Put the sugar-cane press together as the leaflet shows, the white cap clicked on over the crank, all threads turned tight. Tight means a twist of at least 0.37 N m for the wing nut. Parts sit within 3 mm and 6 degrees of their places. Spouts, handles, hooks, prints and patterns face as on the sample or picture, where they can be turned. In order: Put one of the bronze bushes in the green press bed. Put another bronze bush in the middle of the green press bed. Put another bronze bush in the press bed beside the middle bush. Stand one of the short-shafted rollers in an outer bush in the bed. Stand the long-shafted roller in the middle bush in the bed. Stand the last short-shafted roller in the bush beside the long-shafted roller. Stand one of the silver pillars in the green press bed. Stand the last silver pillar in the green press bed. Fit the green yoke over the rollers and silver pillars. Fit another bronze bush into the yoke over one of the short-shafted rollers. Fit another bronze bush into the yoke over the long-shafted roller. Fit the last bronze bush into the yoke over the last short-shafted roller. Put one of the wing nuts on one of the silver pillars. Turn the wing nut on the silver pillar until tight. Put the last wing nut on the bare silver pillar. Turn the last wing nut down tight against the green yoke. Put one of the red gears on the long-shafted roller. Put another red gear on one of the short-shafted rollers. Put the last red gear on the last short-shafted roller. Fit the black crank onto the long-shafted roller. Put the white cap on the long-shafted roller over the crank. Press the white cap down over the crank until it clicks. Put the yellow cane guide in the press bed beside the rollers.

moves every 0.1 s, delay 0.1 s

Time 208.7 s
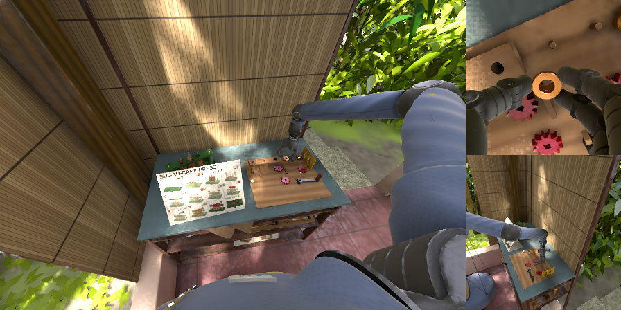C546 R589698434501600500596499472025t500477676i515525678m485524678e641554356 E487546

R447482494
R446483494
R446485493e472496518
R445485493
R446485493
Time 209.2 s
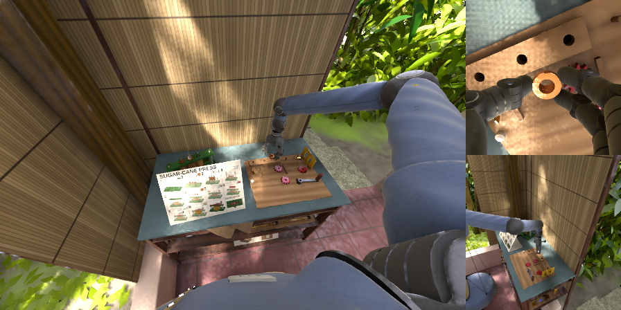C546 R561688431501600500596499472025t500477676i515525678m485524678e629550365 E487546

R446485493499500500500
R446485493
R445485494e464497517
R446485494e463496516
R446485493e462497515
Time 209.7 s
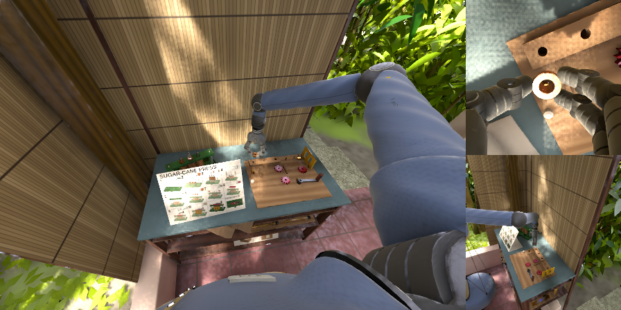C546 R532681428501600499596498472025t500477676i515525678m485524678e612547374 E487546

R446485493
R445485493
R445485493
R446485493500500499500
R446485493
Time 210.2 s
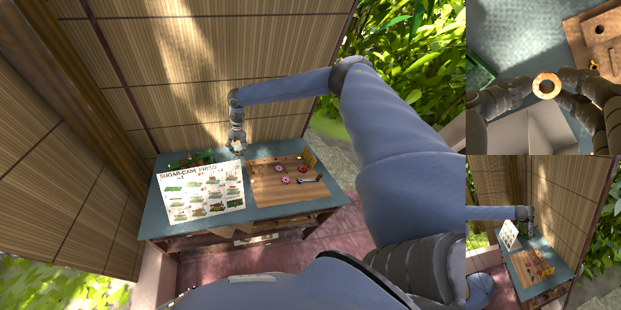C546 R503674425501600499596498472025t500477676i515525678m485524678e591545381 E487546

R445485493e454492508
R446485493e448481506
R446485493e448482504
R447485493
R449487493
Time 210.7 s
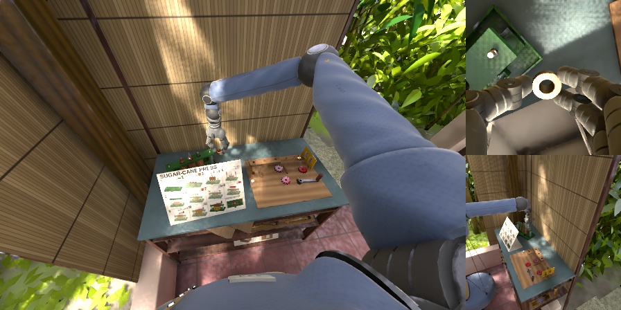C546 R474667422503600499596497472025t500477676i515525678m485524678e565538385 E487546

R454489494
R461492495i500490497m500489496
R471496495
R480499496500501500500
R487501497
